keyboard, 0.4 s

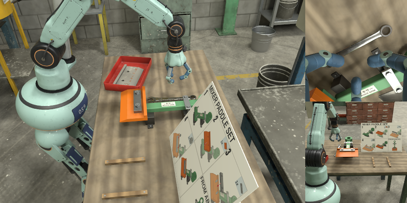R 72 672 1005, 0 100 0, 50 0 -87, 40, tips 0 -29 132, 24 14 132, -24 14 132. Base. Camera 783, -3 62 78, 100 4 0

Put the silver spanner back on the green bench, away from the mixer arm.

> a9 f20 s7 e15 z6
